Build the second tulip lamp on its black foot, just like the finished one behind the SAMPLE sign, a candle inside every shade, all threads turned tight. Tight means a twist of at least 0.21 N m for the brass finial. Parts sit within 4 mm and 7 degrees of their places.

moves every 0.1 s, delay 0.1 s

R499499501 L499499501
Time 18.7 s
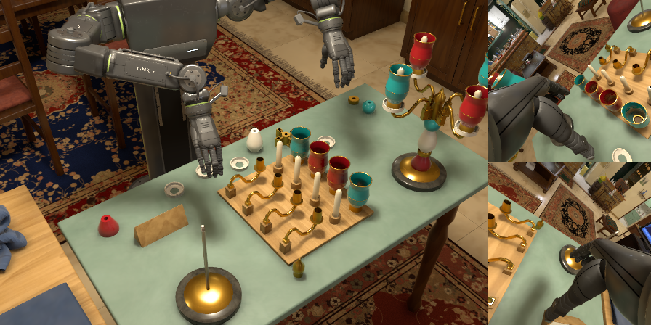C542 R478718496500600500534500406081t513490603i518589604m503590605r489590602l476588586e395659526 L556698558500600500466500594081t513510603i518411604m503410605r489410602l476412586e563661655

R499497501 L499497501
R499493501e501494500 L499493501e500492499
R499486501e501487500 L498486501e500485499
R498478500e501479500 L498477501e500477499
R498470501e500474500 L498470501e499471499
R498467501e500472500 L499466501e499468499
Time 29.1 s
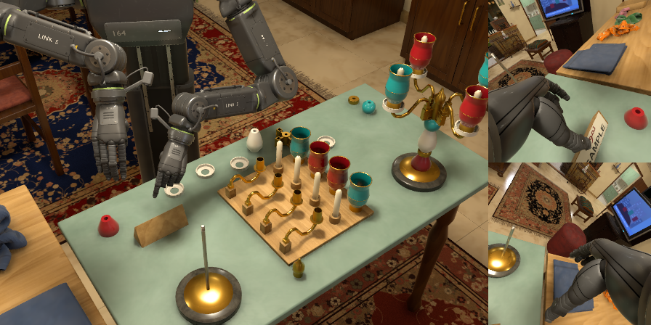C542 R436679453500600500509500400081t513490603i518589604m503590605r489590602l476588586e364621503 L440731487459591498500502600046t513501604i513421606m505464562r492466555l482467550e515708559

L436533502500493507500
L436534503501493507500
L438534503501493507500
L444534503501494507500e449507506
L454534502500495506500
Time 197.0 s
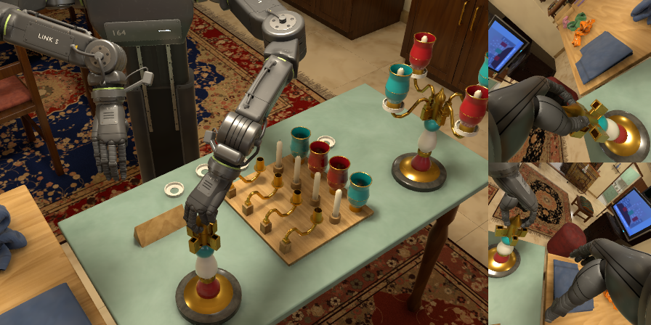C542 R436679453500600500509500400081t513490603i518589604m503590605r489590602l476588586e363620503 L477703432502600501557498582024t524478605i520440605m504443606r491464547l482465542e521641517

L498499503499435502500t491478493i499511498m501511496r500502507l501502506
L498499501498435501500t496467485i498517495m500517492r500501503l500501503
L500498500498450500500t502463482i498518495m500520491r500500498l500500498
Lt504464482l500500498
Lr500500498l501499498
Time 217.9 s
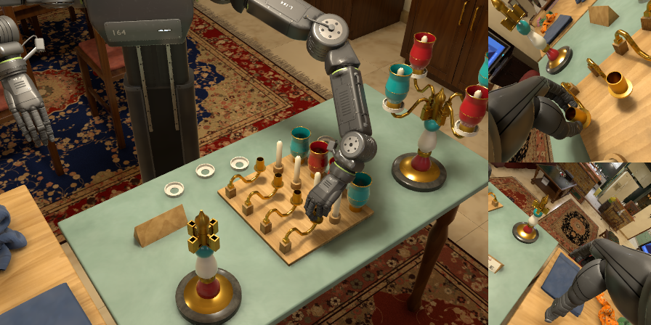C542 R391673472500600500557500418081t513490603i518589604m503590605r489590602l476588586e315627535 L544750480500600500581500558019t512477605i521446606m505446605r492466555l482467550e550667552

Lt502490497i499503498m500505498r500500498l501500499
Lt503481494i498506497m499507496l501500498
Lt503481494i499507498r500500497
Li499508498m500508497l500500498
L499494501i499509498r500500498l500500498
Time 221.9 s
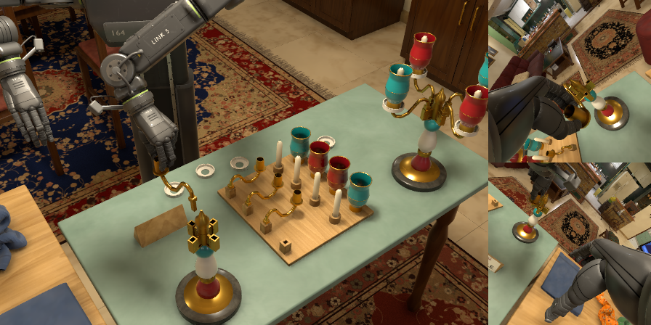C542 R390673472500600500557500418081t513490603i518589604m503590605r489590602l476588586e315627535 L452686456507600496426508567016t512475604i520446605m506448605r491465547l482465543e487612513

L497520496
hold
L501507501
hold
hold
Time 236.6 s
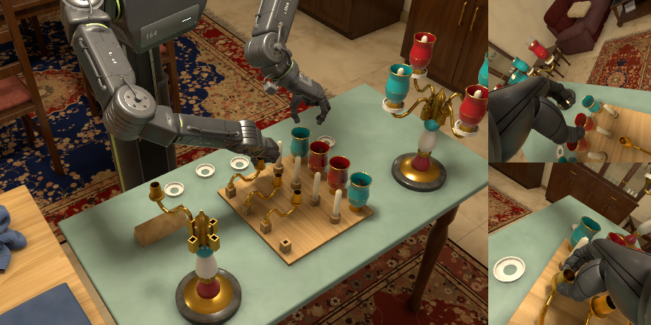C542 R509746529486597520581500559017t513524604i520553605m506553604r492533550l482534545e436670482 L535689498504600499400504500037t512486604i520436605m505436605r492466555l482467550e525613566

R500464501
R499464498500501500500r500501499l500501499
R496465493500505500500t500515495i499495498m499494498
R493467486500511500500t501517495i499494498m499493498r500501499
R490465479500517500500t501518494i499493498m499492497r500501499e478467483
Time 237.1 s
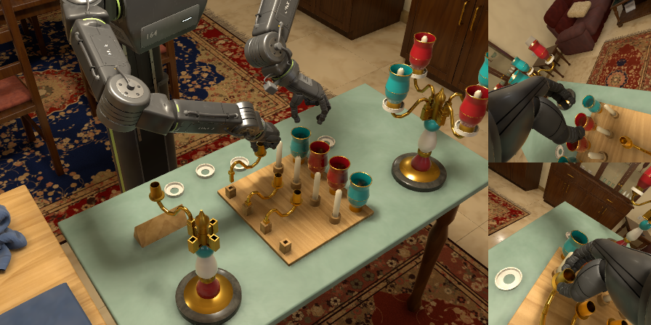C542 R508732527487597520583500555017t512524604i520553605m505554605r492534548l482535543e433660478 L535689498504600499400504500037t512486604i520436605m505436605r492466555l482467550e525613566

R486464472500522501500e474464483
R485461468501524501500r500501499e468461483
R484461466501525501500e467463486
R484461466501526500500
R483461466500526501500
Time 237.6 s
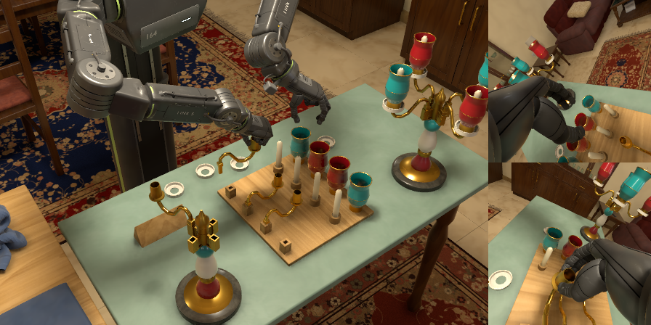C542 R503718514494597524597500526017t511525604i520553605m505554605r492535547l482535543e421646471 L535689498504600499400504500037t512486604i520436605m505436605r492466555l482467550e525613566

R483461467500526501500t503517495r499501500
R483461467500526501500
R484461467500527501500
R484461466500527500500
R484461466500526500500
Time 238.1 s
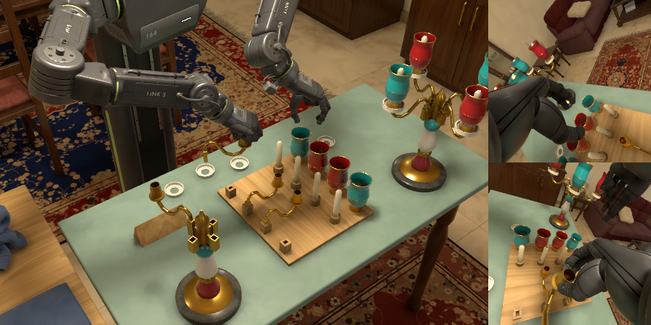C542 R497703500502597525599500490017t512525604i520553605m505554605r491536547l482535543e405637469 L535689498504600499400504500037t512486604i520436605m505436605r492466555l482467550e525613566

R484461466500526500500
R484461466500526501500e470484503
R484461467500526501500t504517494i498492497e473484504
R484461467500526501500e477484505
R484461467500526501500
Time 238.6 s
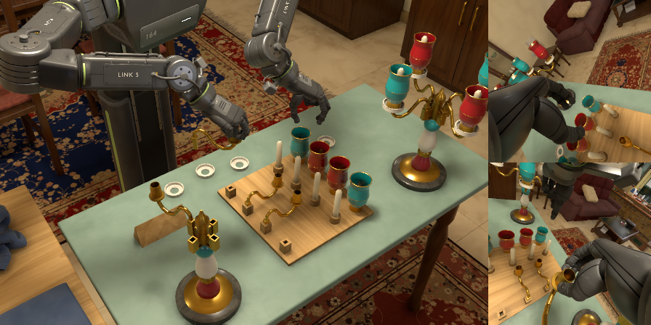C542 R491688486511597523590501456017t513525604i520553605m505554605r491536547l482535543e392631471 L535689498504600499400504500037t512486604i520436605m505436605r492466555l482467550e525613566

R484462467500526501500
R483463466500527501500
R483466465500527501500
R482470463500527501500
R482476462500526501500
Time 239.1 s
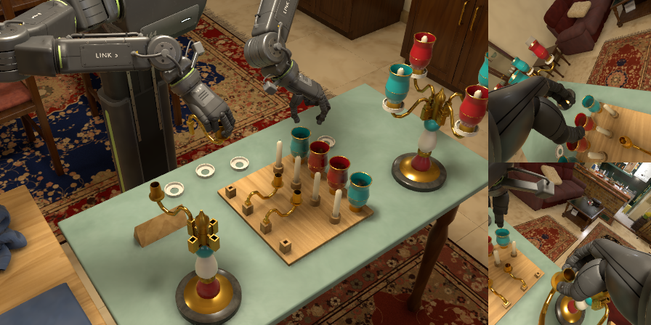C542 R484674472518597518568501427017t513525604i520554605m505554605r491536547l482535543e385628473 L535689498504600499400504500037t512486604i520436605m505436605r492466555l482467550e525613566

R481480460500526501500e493495503
R480486458500526501500e494495503
R480490457500526501500
R479495455500526501500
R479498454500526501500
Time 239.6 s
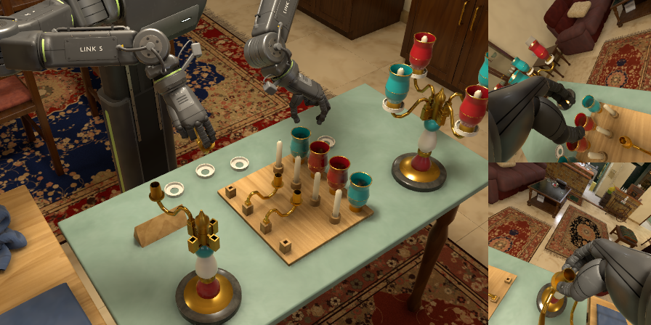C542 R477669455523597512538502408017t513525604i520554605m505554605r491536547l482535543e381626474 L535689498504600499400504500037t512486604i520436605m505436605r492466555l482467550e525613566

R478501453500527501500t501517494
R478502453500527501500
R478503453500527501500e507499498
R478503453500526501500e508498498
R478503453500526501500e512497497
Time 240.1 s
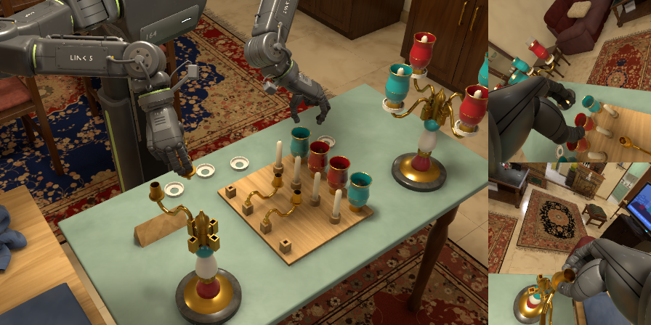C542 R468669435526597504503503400017t513525604i520553605m505554605r491536547l482535543e381627474 L535689498504600499400504500037t512486604i520436605m505436605r492466555l482467550e525613566

R478502453500526501500e515494497
R478502453500527501500e519491497
R479502453499527501500e521492497
R480505455499527501500e524496496
R482509460499526501500e526500495
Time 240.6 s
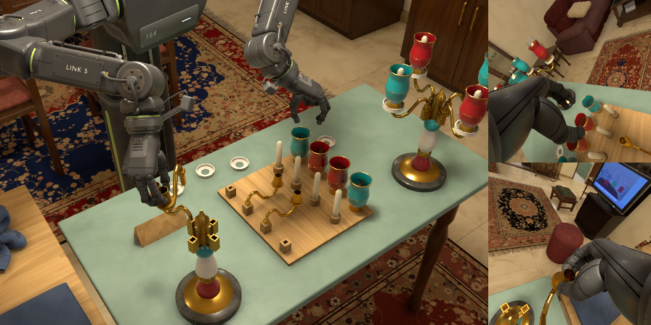C542 R460671416525597495467504406017t512525604i520553605m505554605r491536547l482535543e387625473 L535689498504600499400504500037t512486604i520436605m505436605r492466555l482467550e525613566

R486520471500526501500
R491530482500525501500
R496538492500521501500
R499539498500515501500
R500537501
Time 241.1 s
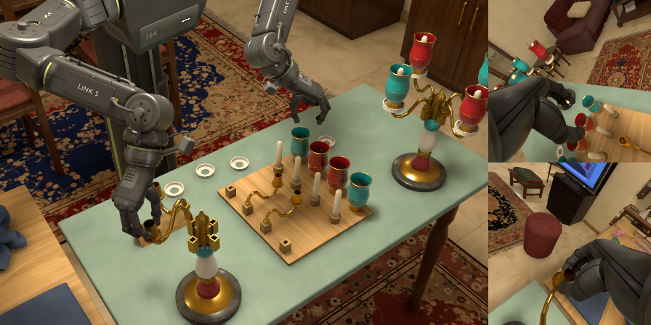C542 R456682407521597488440504420017t512525604i520553605m505554605r491536547l482535543e396628471 L535689498504600499400504500037t512486604i520436605m505436605r492466555l482467550e525613566

R499532502
R499521502
hold
R500503503
hold
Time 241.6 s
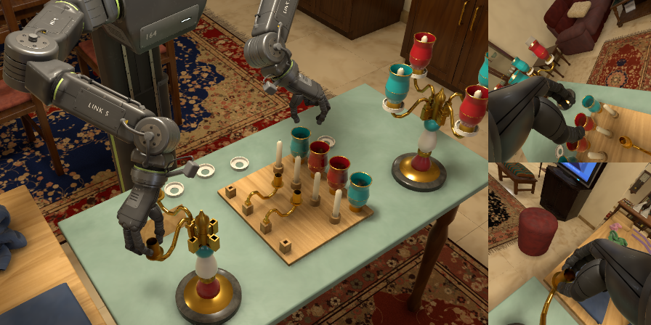C542 R456691407520597488437503422017t512525604i520553605m505554605r491536547l482535543e397632470 L535689498504600499400504500037t512486604i520436605m505436605r492466555l482467550e525613566

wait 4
R500498502
hold
hold
R501498503500502501500
R500498503501505503500e514496500
R500498503501506504500
R500498503501506504500
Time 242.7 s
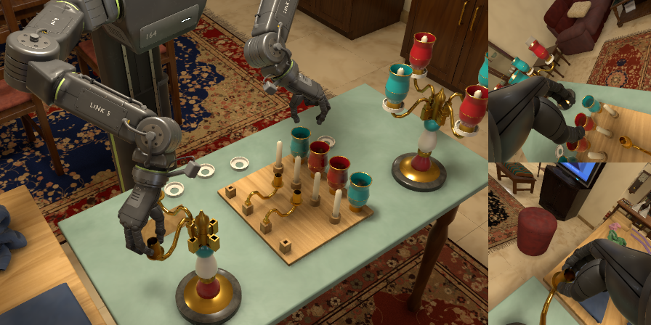C542 R456691407518598488435503424017t512525604i520553605m505554605r491536547l482535543e400631470 L535689498504600499400504500037t512486604i520436605m505436605r492466555l482467550e525613566

R500498503501505503500
hold
hold
hold
hold
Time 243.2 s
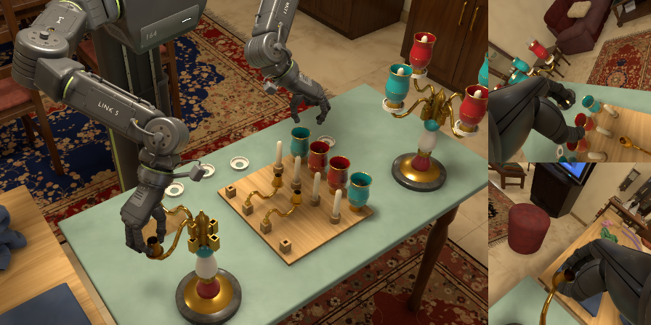C542 R456691408515598488431501428017t512525604i520553605m505554605r491536547l482535543e402630470 L535689498504600499400504500037t512486604i520436605m505436605r492466555l482467550e525613566

R500499501500500501500
hold
R499499501
hold
hold
hold
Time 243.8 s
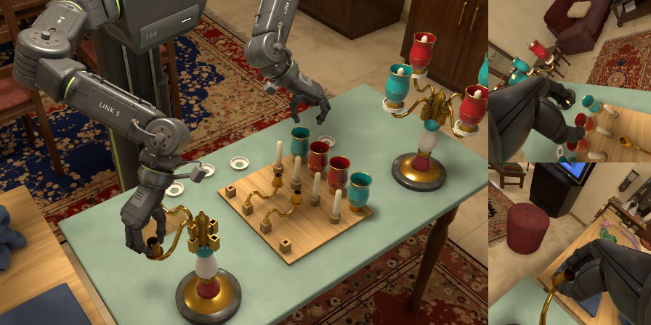C542 R456691407514598488431501428017t512525604i520553605m505554605r491536547l482535543e403630470 L535689498504600499400504500037t512486604i520436605m505436605r492466555l482467550e525613566

hold
R500500502
R500502502e505499500
R500504502
R499505502
R499505502
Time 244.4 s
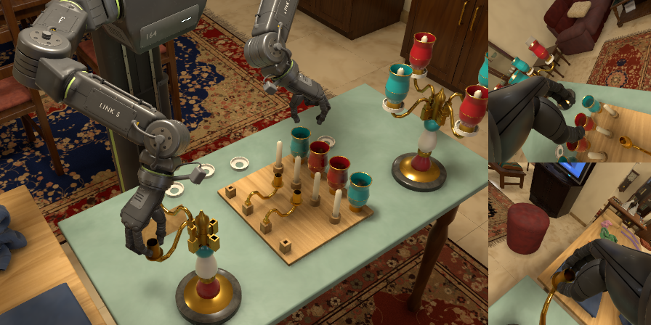C542 R456692407514598488431501428017t512525604i520553605m505554605r491536547l482535543e403630470 L535689498504600499400504500037t512486604i520436605m505436605r492466555l482467550e525613566

R499505502
hold
hold
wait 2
R500500501
R500502501500499500500
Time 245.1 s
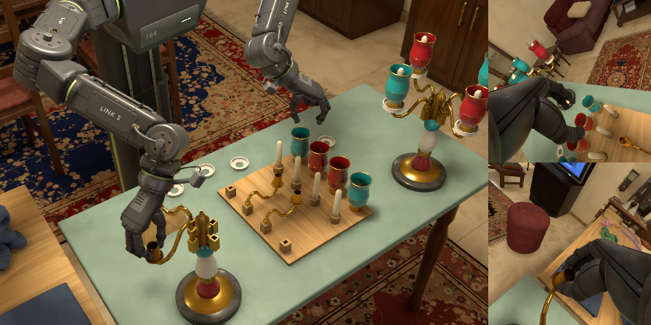C542 R455694407514598488431501428017t512525604i520553605m505554605r491536547l482535543e403631470 L535689498504600499400504500037t512486604i520436605m505436605r492466555l482467550e525613566

R500504502
R500505502
R500505502
R500505502
R500505502
